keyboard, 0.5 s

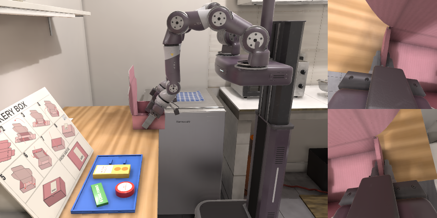R -94 452 1341, -60 80 0, 0 0 100, 14. L -92 454 1115, -58 81 0, -1 0 100, 13. Base. Camera 1378, 0 32 95, 100 1 0

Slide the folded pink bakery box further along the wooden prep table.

R> f2 x2 L> a1 r2 x5
